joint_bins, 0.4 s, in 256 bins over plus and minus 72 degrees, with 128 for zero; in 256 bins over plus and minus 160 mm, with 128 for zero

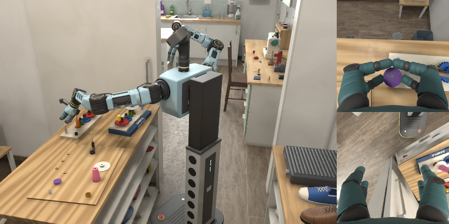R joints 137 67 -103 102 -65 116 129, 392 -330 397, 0 0 -100, 0 100 0, 112, tips 19 -66 131, 19 66 131, -19 66 131, -19 -66 131. L joints 78 62 -87 80 -121 62 -32, 618 459 118, 46 28 -85, 52 -86 0, 0, tips 19 5 109, 19 -8 109, -19 -25 109, -19 24 109. Torso joints 754. Base. Camera -975 1264 979, 61 -67 -43, -74 -67 -1

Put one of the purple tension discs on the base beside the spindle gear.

128 128 128 128 128 128 128 255 128 128 128 128 128 128 128 128 128 128 128 128 127 114 129 104 131 122 119 0 128 128 128 128 128 128 128 128 128 128 128 128 128 128 128 128
